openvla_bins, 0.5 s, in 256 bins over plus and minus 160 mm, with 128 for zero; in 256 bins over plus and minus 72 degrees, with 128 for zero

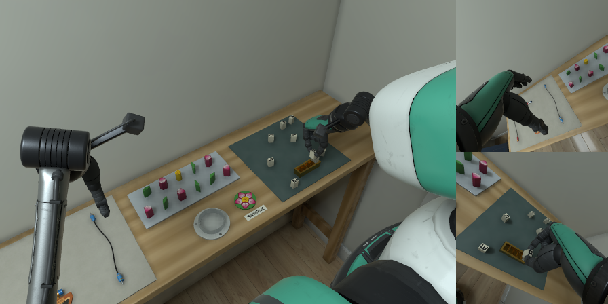R 243 -5 961, 7 73 68, -56 -54 64, 5, tips 15 32 124, 16 58 126, 7 45 63, -10 43 56, -22 42 51. L -245 66 612, 4 70 71, 57 57 -59, 96, tips 15 12 123, 21 -106 124, 4 -106 125, -13 -107 122, -28 -104 102. Base. Camera 763, -4 -70 -71

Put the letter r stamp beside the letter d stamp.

128 129 130 130 128 130 0 128 128 128 128 128 128 128 128 128 128 128 128 128 128 128 128 128 128 128 128 128 255 128 128 128 128 128 128 128 128 128 128 128 128 128 128 128 128 128 128
